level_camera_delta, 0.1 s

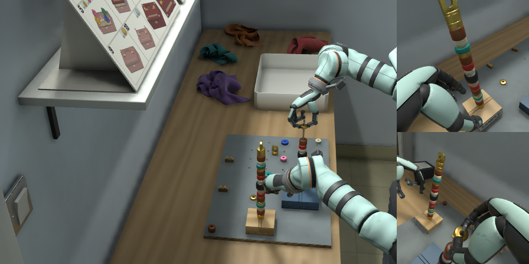R 254 922 1437, 3 91 -41, -100 0 -7, 8, tips 15 24 90, 15 52 92, 5 37 53. L 164 1004 1250, 15 89 43, 95 -1 -32, 27, tips 13 -12 104, 13 -67 106, 5 -36 62. Base. Camera 1176, -3 54 84, 100 5 0

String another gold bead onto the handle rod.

R500513500485500499492t500503498i501495497m500500500 L500500500500500500501t500500500i500500499m500500500 B500500500
